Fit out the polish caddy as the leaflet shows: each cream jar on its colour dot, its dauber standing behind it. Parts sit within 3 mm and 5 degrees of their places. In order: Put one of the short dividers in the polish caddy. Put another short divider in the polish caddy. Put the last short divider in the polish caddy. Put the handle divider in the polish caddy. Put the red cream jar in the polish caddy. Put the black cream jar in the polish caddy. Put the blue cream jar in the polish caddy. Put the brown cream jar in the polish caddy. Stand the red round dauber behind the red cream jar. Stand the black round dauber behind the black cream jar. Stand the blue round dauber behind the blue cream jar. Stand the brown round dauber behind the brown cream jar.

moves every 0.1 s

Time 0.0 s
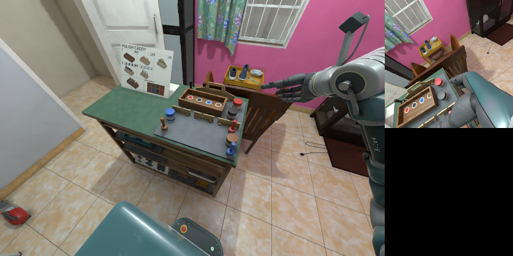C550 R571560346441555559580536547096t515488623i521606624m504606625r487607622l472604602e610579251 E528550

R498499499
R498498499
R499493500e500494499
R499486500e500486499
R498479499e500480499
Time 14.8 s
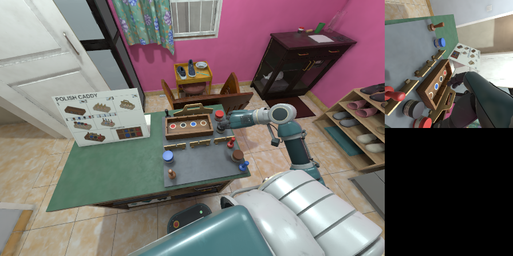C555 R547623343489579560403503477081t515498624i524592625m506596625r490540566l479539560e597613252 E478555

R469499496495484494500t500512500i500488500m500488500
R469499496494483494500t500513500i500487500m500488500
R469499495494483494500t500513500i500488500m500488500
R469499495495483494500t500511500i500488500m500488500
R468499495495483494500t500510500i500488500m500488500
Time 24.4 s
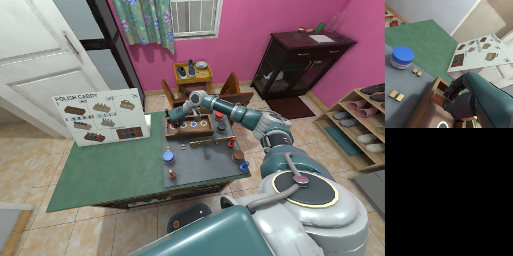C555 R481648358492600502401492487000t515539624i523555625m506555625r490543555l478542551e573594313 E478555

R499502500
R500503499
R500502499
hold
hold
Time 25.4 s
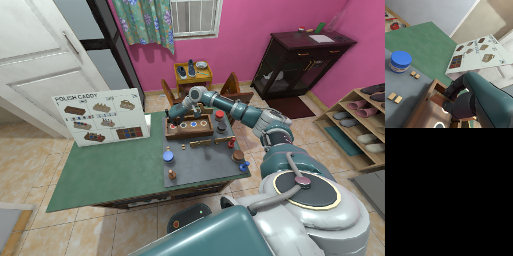C555 R481643358493600501401493487000t515539624i523554625m506555625r490543555l478542551e572592314 E478555

R500501498499500500500
R500504498
hold
hold
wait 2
R500500498502500499500
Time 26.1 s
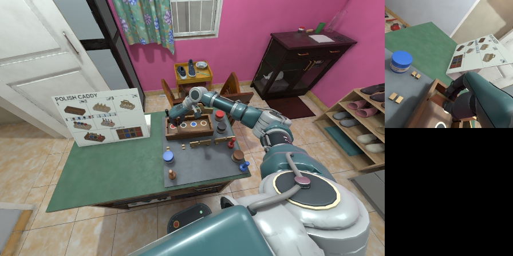C555 R481644358493600500401493487000t515539624i523554625m506555625r490543555l478542551e572592314 E478555

R499501498504501499500e503496501
R499502498504501499500
R500502498504501500500
R500504497503500500500
R499505498
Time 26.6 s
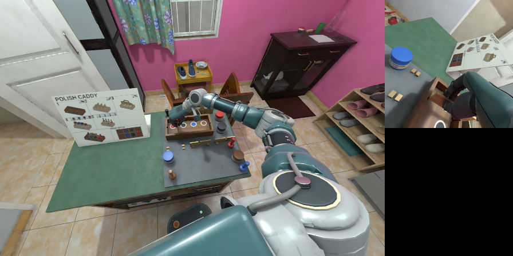C555 R481646358494600507401495488000t515539624i523554625m506555625r490543555l478542551e574592314 E478555

R499505498
R499504498
R500502497
hold
R499500498498500500500
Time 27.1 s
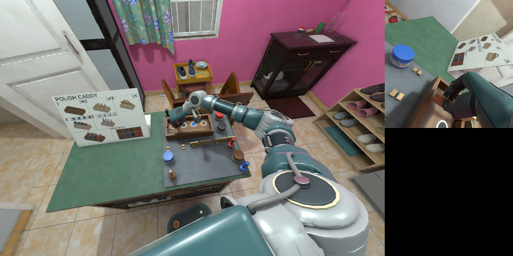C555 R481648357494600507401495487000t515539624i523554625m506555625r490543555l478542551e574592313 E478555

R499500499496500499500
R499501501495500499500
R499501501496500499500
R499501500
R500502500
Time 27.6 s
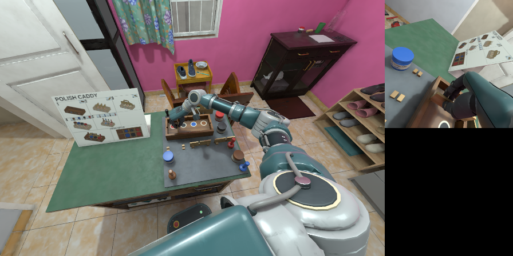C555 R481648358495600500401495488000t515539624i523554625m506555625r490543555l478542551e571593314 E478555

R500502499500500500500
hold
hold
R499501499
R499504499t500511496i499495498
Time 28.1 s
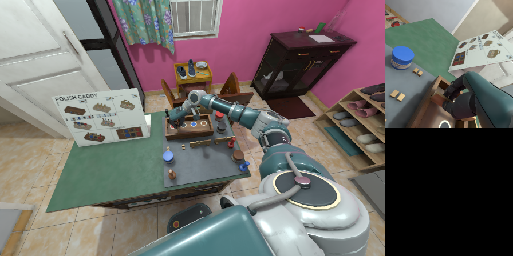C555 R481649358495600500401495488000t515539624i523554625m506555625r490543555l478542551e571593315 E478555

R499508498
R500511498
R500512499
R500512499
R499510498
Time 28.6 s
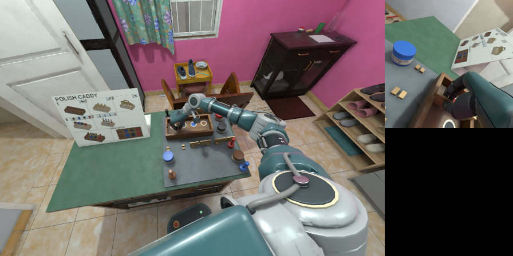C555 R481655358495600500401495488001t514539624i523555625m506555625r490543555l478542551e569595314 E478555

R499507498
hold
hold
hold
R500501499t500506498i500497499m500497499
Rt500499500i500499500m500499500
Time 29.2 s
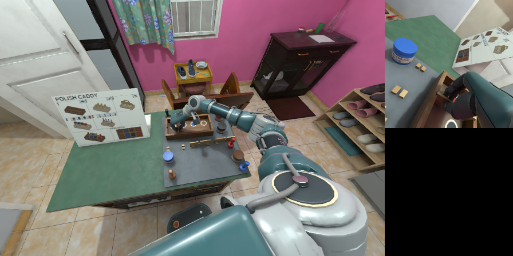C555 R481657358495600500401495488001t514539624i523555625m506555625r490543555l478542551e569596313 E478555

Ri500501500m500501500
Rt500499500i500502500m500502500
R500499499t500498500i500503500m500503500
R499497499t500497500i500503500m500503500
R499492499t500493500i500507500m500507500r500498504l500499503
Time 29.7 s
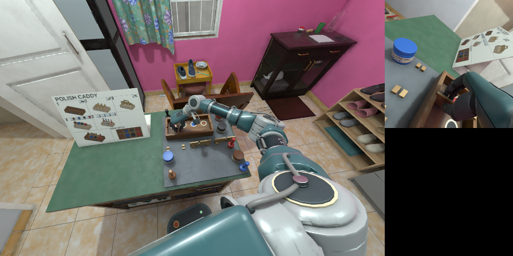C555 R481657358495600500401495488008t514535624i523558625m506558625r490543556l478542551e569596313 E478555

R499488498t501494500
R500484499r500498507l501498506
R500482498500502500500r500500504
R502484497500508500500r500500504l500500503
R505488495500514500500l500500502
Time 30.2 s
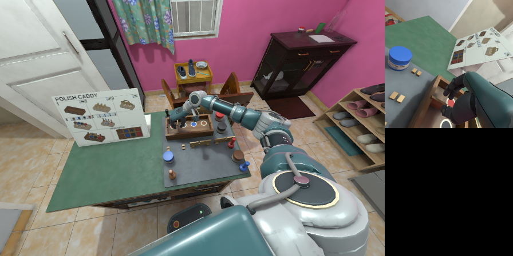C555 R482649358495600500400495496019t515530624i523564625m506564625r490541563l478540557e572593313 E478555

R510493492500518500500r500500502
R514497490500519500500r500500502
R516499489500519501500l501500501
R516499489500520500500r500499501
R516500489500520500500r500499501
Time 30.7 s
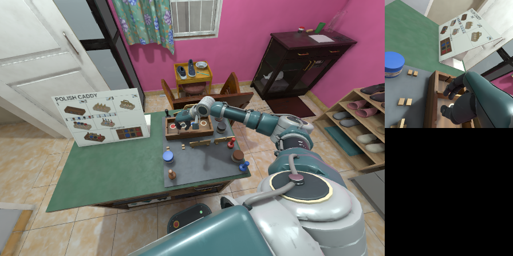C555 R489647353495600502405495531019t515530624i523564625m506564625r490541566l479539559e585591307 E478555

R515500489500519500500e519494488
R516500489500519500500
R516499489500519500500
R516499489500520500500
R516500489500520500500
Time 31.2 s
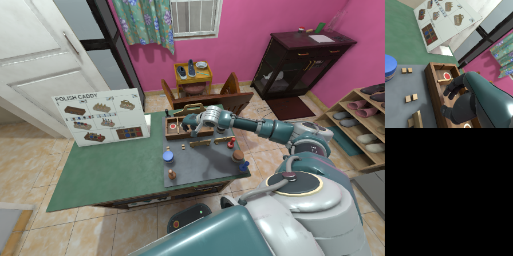C555 R499648348495600504423494563019t515530624i523564625m506564625r490540566l479539559e594589300 E478555

R516501489500519500500
R516501489500519499500
R516501490500520499500
R515502490500520500500
R515504489500519500500
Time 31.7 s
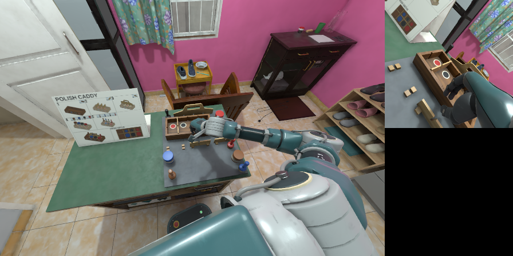C555 R508649343497600505451494587019t515530624i523564625m506564625r490540566l479539559e599591293 E478555

R515504489500519499500
R515504490500519499500
R514505490500518500500
R512505491500515500500
R509503494500512499500
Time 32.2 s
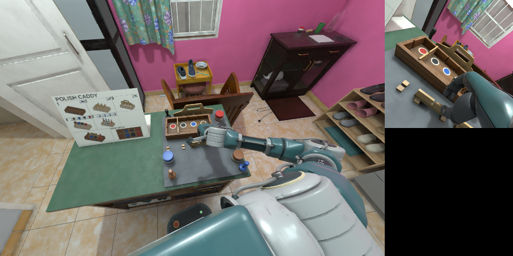C555 R516651339498600506481494598019t515530624i523564625m506564625r490540566l479539559e600595287 E478555

R504502496
R500501498500502500500
hold
hold
hold
R499505498
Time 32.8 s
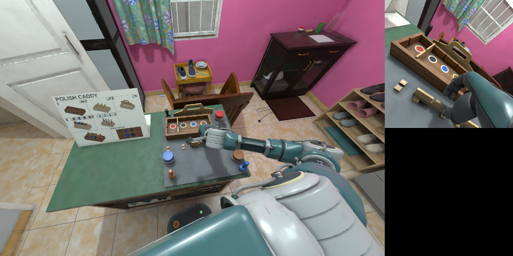C555 R516652339499600505484495599019t515530624i523564625m506564625r490540566l479539559e600596286 E478555

R499511498
R499516498
R500518499
R500514499e499502499
R499508499e500500501
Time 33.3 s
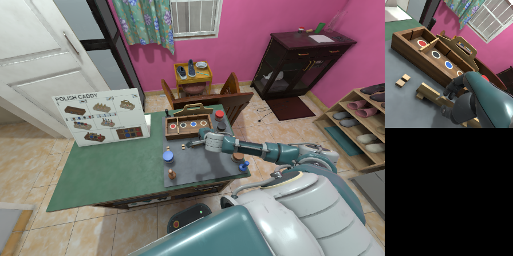C555 R516659339499600505484495599019t515530624i523564625m506564625r490540566l479539559e599599285 E478555

R499503499
hold
hold
hold
Rt500505500i500496500m500495500
hold
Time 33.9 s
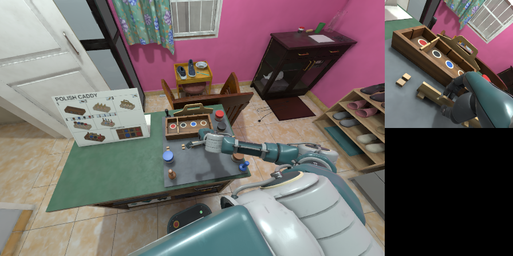C555 R516660339499600505484495599015t515532624i523562625m506561626r490540566l479539559e599599285 E478555

Rt500505500i500496500m500494500
Rt500504500i500496500m500494500
Rt500504500i500496500m500494500
Rt500504500i500495500m500494500
Ri500495500m500499499
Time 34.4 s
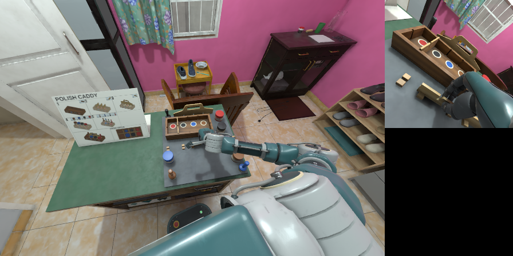C555 R516660339499600505484494599003t515537625i524555625m506554626r490540566l479539559e599599285 E478555

Rt500500499i500495500
Rt500503499i500499500m500497499
Rt500508498i499498499m500494499r500500499
Rt501513497i499497498m500493498r500500497l500500497
Rt501514496i499495498m499493497
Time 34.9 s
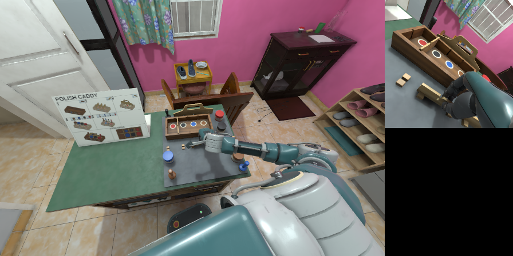C555 R516660339499600505484494599001t515538625i524554625m507554626r490540564l479539558e599599285 E478555

R499495499i499495498r500500497
R499487499t501512496r500500497l501501498
R499480499500496500500l501501498
R499479499500489500500m500493496r500500497l501501498
R499480501500484500500r500501497l500500498
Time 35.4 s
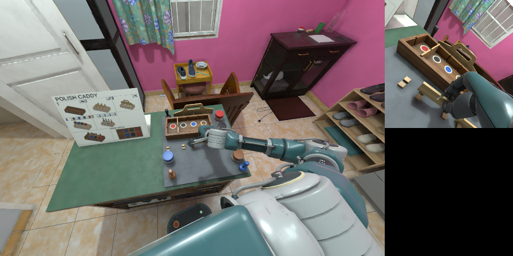C555 R516652339498600505474495596000t515538625i524554625m506553626r490540560l479540554e601594287 E478555

R499481503499482500500
R497483504499481501500r500501497l500500498
R495484505499481501500
R494486507499481501500
R494488509499481501500r500501499l500501499
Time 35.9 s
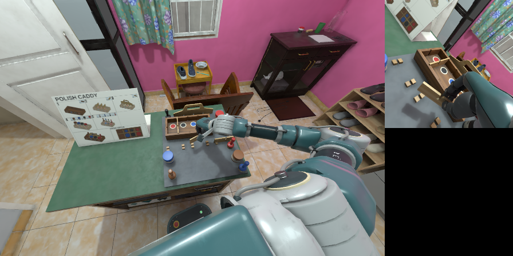C555 R514644342496600502442496581000t515538625i524554625m506553626r490541557l479541552e606582290 E478555

R493491510499481501500
R492493512499481501500
R490495514499481501500r499501499
R489496516499481501500
R488497516499481501500
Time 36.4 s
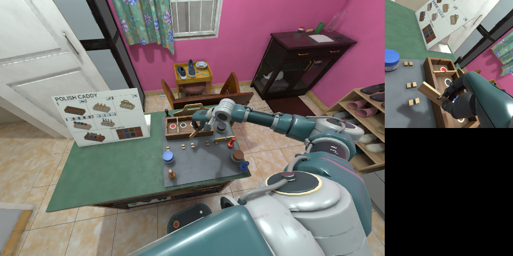C555 R509641350495600499417496556000t515538625i524554625m506553626r490542556l478542551e603580296 E478555

R488498517500481501500
R488499517500481501500
R488500517499481501500
R487500517499481500500
R487499518500481500500
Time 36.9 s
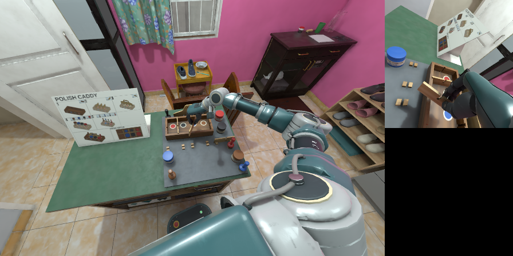C555 R503641360495600495403496523000t515538625i524554625m506553626r489542556l478542551e592585305 E478555

R487499518500481501500
R487499517500481501500
R488499516500482500500
R489499515500484500500
R492501510500488500500
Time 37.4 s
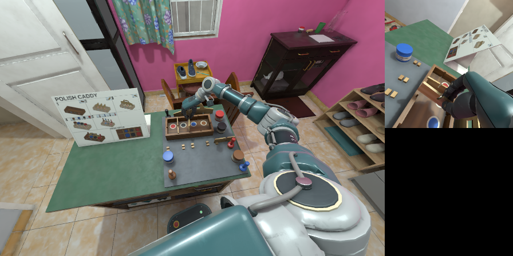C555 R497641369495600493401495491000t515538625i524554625m506553626r489542556l478542551e576589314 E478555

R496506504
R499507499500499500500
R501504498
hold
hold
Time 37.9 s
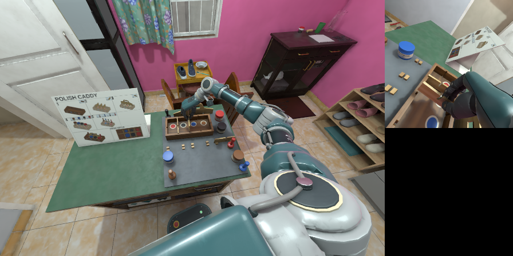C555 R496644370496600492401495488000t515538625i524554625m506553626r489542556l478542551e572590316 E478555

Rm500494498r500501500
hold
R499499498
hold
hold
R499501499501499499500
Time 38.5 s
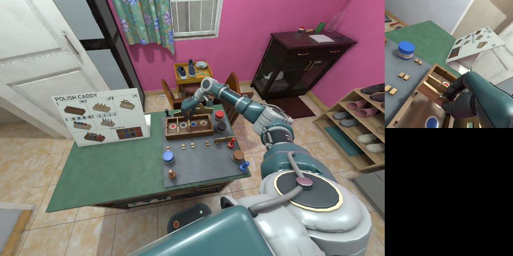C555 R496644370496600492401495488000t515538625i524554625m507554627r490543556l478542551e572590316 E478555

R499502499502498499500
R498502498502497498500
R498502498502497498500
R498503498
R499505498e498499501
